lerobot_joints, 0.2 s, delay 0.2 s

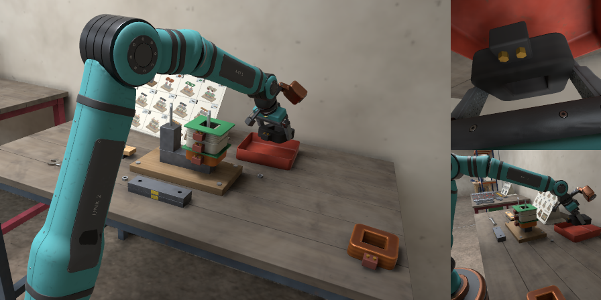R joints 6 14 95 -4 36 7, 910 -101 100, 56 -10 -82, 18 98 0, 104. Camera -224 -523 520, 81 44 -39, 51 -86 8
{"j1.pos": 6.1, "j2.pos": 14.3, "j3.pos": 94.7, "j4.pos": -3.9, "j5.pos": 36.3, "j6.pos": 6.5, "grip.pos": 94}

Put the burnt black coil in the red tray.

{"j1.pos": 6.6, "j2.pos": 14.9, "j3.pos": 99.1, "j4.pos": -5.3, "j5.pos": 31.3, "j6.pos": 8.6, "grip.pos": 85}
